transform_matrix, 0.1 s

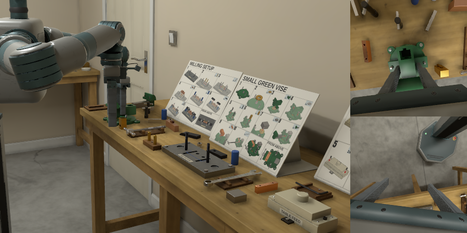R 375 -370 188, 0 0 -100, 0 100 0, 128. L 429 243 54, 0 0 -100, 33 -94 0, 54. Base. Camera 343 -1667 535, 17 95 -26, 98 -17 2
right matrix: -1.000 0.000 -0.003 0.375 0.000 1.000 0.000 -0.370 0.003 0.000 -1.000 0.188; gripper: 0.128
left matrix: 0.942 0.335 -0.001 0.429 0.335 -0.942 0.002 0.243 0.000 -0.003 -1.000 0.054; gripper: 0.054
base: 0.000 0.000 0.000

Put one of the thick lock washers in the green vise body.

right matrix: -1.000 0.000 -0.003 0.375 0.000 1.000 0.000 -0.370 0.003 0.000 -1.000 0.189
left matrix: 0.942 0.335 -0.001 0.428 0.335 -0.942 0.003 0.242 0.000 -0.003 -1.000 0.069
